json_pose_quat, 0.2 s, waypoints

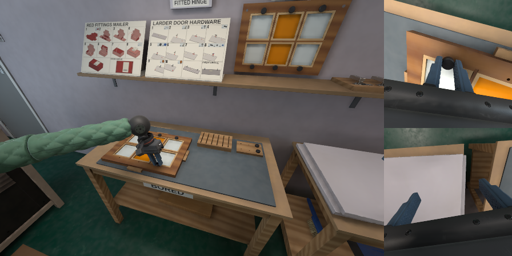R 485 -560 286, 0 0 -100, 0 100 0, 110. L 620 226 54, -4 -26 -97, 16 95 -26, 23. Base. Head 6 32. Camera 146 8 565, 84 9 -54, 10 -99 0
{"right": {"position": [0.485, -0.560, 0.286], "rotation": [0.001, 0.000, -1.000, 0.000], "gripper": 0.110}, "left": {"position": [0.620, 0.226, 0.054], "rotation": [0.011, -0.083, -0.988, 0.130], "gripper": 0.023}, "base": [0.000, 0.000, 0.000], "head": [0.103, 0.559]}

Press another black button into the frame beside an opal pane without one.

{"left": {"position": [0.621, 0.226, 0.051], "gripper": 0.000}}
